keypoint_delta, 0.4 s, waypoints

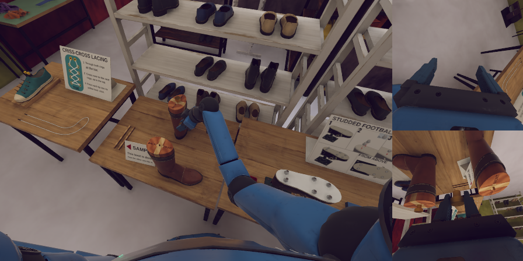R -69 676 514, -53 82 23, -39 0 -92, 31. L -659 686 32, -57 82 10, -36 -35 87, 94. Base. Head -6 54. Camera 1044, 0 81 58, 100 0 0

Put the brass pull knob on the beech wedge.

R435494465476499459506499466 L500500500 B500500500
